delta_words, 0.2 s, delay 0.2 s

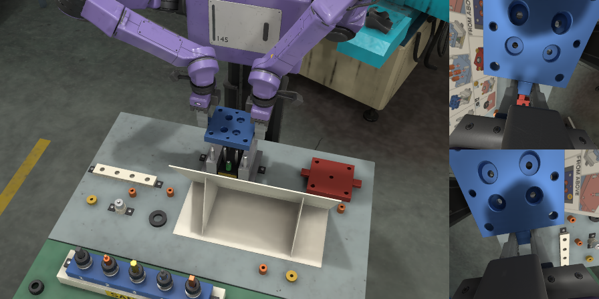R -58 968 930, 0 100 0, -27 0 -96, 24. L 104 970 884, 0 100 0, 27 0 96, 24. Base. Camera 1975, 0 77 64, 100 0 0

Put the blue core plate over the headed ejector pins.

R left 2 away 1 tipaway 0 close 23 L left 2 down 1 away 1 close 24 B500500516
